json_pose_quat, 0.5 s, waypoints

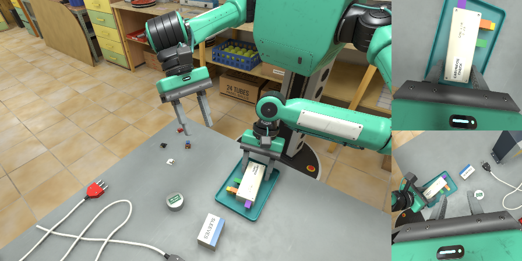R 712 146 237, 11 53 -84, 98 -17 1, 45. L 570 228 19, 31 14 -94, 39 -92 -1, 59. Camera 942 447 560, -44 -60 -67, -77 64 -6
{"right": {"position": [0.712, 0.146, 0.237], "rotation": [0.177, -0.734, -0.618, -0.222], "gripper": 0.045}, "left": {"position": [0.570, 0.228, 0.019], "rotation": [0.039, -0.966, -0.196, -0.167], "gripper": 0.059}}

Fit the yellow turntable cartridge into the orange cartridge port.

{"left": {"position": [0.565, 0.227, 0.056], "rotation": [0.041, -0.966, -0.196, -0.166], "gripper": 0.065}}
